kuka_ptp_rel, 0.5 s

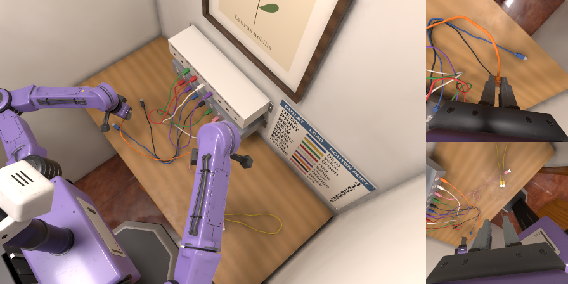R joints 152 18 51 79 17 -117 -58, 449 -77 403, -13 11 -99, -64 -77 0, 27. L joints 102 93 83 133 -65 -108 101, 400 365 141, 20 10 -97, -45 89 0, 14. Torso joints 726. Base. Camera 290 -302 1220, 26 31 -91, 78 -63 1

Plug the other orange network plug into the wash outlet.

L: PTP_REL {A1 7.06, A2 -19.57, A3 2.97, A4 -2.11, A5 12.63, A6 -5.91, A7 12.02}
L: GRIP(0.0)
